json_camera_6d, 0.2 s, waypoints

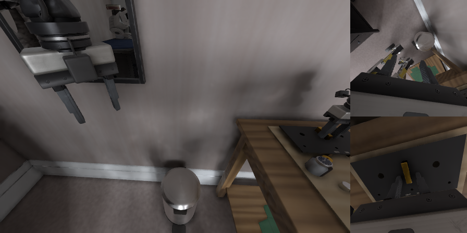R 593 70 480, -1 79 62, 100 4 -4, 36. L -164 -14 267, 0 79 61, 77 -39 51, 61. Base. Head 0 38. Camera 1176, 0 -79 -61
{"right": {"position": [0.593, 0.070, 0.480], "rotation": [0.057, -0.617, 0.785, 0.998, 0.041, -0.041], "gripper": 0.036}, "left": {"position": [-0.164, -0.014, 0.267], "rotation": [-0.644, -0.471, 0.604, 0.765, -0.395, 0.508], "gripper": 0.061}, "base": [0.000, 0.000, 0.000], "head": [0.002, 0.662]}

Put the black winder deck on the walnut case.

{"right": {"position": [0.594, 0.074, 0.484], "rotation": [0.057, -0.611, 0.790, 0.998, 0.034, -0.046], "gripper": 0.036}, "left": {"position": [-0.163, -0.014, 0.267], "rotation": [-0.653, -0.463, 0.599, 0.757, -0.394, 0.521], "gripper": 0.061}, "base": [0.000, 0.000, 0.000], "head": [0.004, 0.662]}
